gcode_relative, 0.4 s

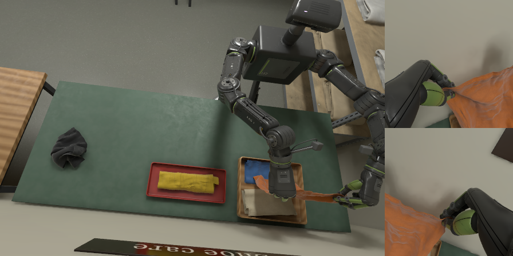R 726 -76 354, 28 33 -90, 96 -1 29, 0, tips 15 41 124, 25 49 125, 6 45 125, -10 43 56, -22 42 51. L 723 127 352, 29 -36 -89, -95 1 -31, 0, tips 14 -43 124, 24 -48 125, 6 -50 126, -10 -43 56, -22 -42 51. Base. Camera 760 -444 1005, -34 4 -94, -10 99 8

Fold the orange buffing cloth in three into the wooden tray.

T1 G91 G1 X29.2 Y-0.1 Z-1.2 A0.0 B-3.1 C0.1 S0.0
T2 G91 G1 X29.8 Y-0.9 Z-1.3 A-0.1 B-2.6 C-0.2 S0.0
